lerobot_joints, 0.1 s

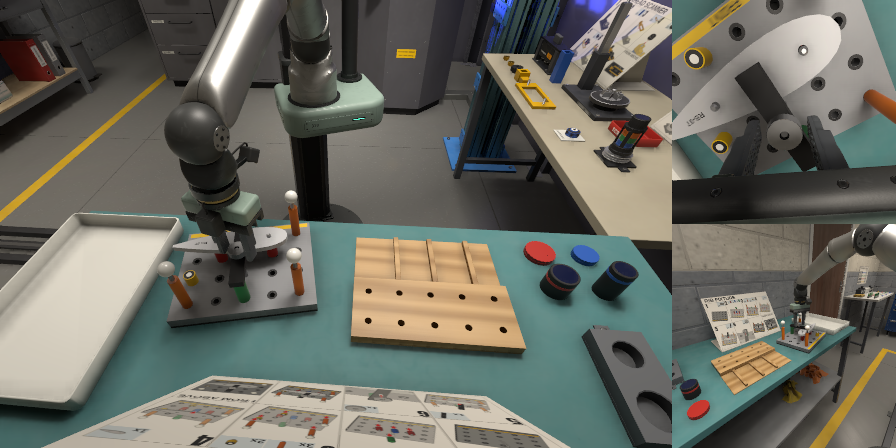R joints 14 52 -20 70 18 61 0, 626 -277 101, 1 0 -100, 58 82 0, 44. Torso joints 505. Base. Camera 1044 -209 538, -69 19 -70, 27 96 -1
{"j1.pos": 14.3, "j2.pos": 51.7, "j3.pos": -20.0, "j4.pos": 69.5, "j5.pos": 18.0, "j6.pos": 61.5, "j7.pos": -0.3, "grip.pos": 40, "t1.pos": 505.3, "forward.pos": 0.0, "left.pos": 0.0, "turn_left.pos": 0.0}

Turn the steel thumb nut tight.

{"j1.pos": 17.8, "j2.pos": 50.9, "j3.pos": -13.5, "j4.pos": 69.4, "j5.pos": 12.3, "j6.pos": 60.9, "j7.pos": -25.1, "grip.pos": 40, "t1.pos": 505.3, "forward.pos": 0.0, "left.pos": 0.0, "turn_left.pos": 0.0}
